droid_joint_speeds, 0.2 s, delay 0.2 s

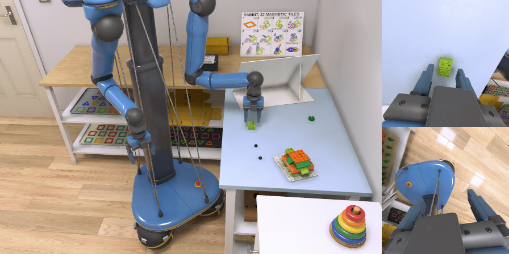R joints -2 -42 128 0 -86 2, 180 -212 774, 0 0 -100, 0 -100 0, 94. L joints 28 -15 120 0 -105 -69, 306 337 813, 0 0 -100, -66 -76 0, 50. Torso joints 686. Base. Camera 1236 -593 1756, -68 42 -60, 56 83 -5

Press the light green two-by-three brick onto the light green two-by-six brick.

[0.01, -0.01, 0.00, 0.00, 0.01, -0.01, 0.00, 0.00, -0.01, -0.13, 0.00, 0.15, 0.00, 0.46, 0.000, 0.000, 0.000, 0.00]
